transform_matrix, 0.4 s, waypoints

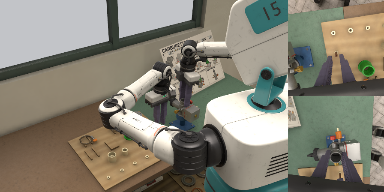R 544 -24 142, 0 0 -100, -100 -3 0, 34. L 501 115 90, -1 -1 -100, -26 96 0, 22. Base. Camera -437 557 914, 78 -30 -55, -36 -93 1
right matrix: 0.026 -1.000 0.002 0.544 -1.000 -0.026 0.000 -0.024 0.000 -0.002 -1.000 0.142; gripper: 0.034
left matrix: -0.965 -0.263 -0.006 0.501 -0.263 0.965 -0.005 0.115 0.007 -0.004 -1.000 0.090; gripper: 0.022
base: 0.000 0.000 0.000

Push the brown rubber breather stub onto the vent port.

right matrix: 0.026 -1.000 0.003 0.544 -1.000 -0.026 -0.001 -0.024 0.001 -0.003 -1.000 0.143; gripper: 0.000
left matrix: -0.965 -0.263 -0.001 0.500 -0.263 0.965 0.006 0.116 0.000 0.006 -1.000 0.049
